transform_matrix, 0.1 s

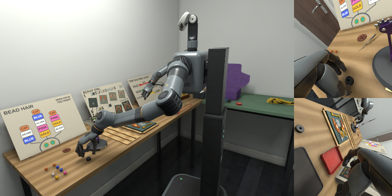R 520 -204 919, 44 1 -90, -8 100 -3, 29, tips 17 15 108, 27 77 109, 6 44 74, -13 40 67. L 429 584 842, 1 1 -100, -74 -67 -1, 37, tips 17 -20 124, 26 -74 125, 6 -74 124, -13 -40 66. Base. Camera -272 1169 1378, 47 -84 -28, -88 -48 -4
right matrix: -0.896 -0.080 0.437 0.520 -0.084 0.996 0.012 -0.204 -0.436 -0.026 -0.900 0.919; gripper: 0.029; thumb: 0.017 0.015 0.108; index: 0.027 0.077 0.109; middle: 0.006 0.044 0.074; ring: -0.013 0.040 0.067
left matrix: 0.672 -0.741 0.010 0.429 -0.741 -0.672 0.008 0.584 0.001 -0.012 -1.000 0.842; gripper: 0.037; thumb: 0.017 -0.020 0.124; index: 0.026 -0.074 0.125; middle: 0.006 -0.074 0.124; ring: -0.013 -0.040 0.066
base: 0.000 0.000 0.000

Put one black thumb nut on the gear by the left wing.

right matrix: -0.896 -0.080 0.436 0.520 -0.083 0.996 0.012 -0.204 -0.436 -0.026 -0.900 0.919; gripper: 0.028; index: 0.026 0.077 0.109; middle: 0.006 0.043 0.074; ring: -0.013 0.041 0.066
left matrix: 0.672 -0.741 0.010 0.430 -0.741 -0.672 0.008 0.584 0.001 -0.012 -1.000 0.841; gripper: 0.038; thumb: 0.017 -0.019 0.123
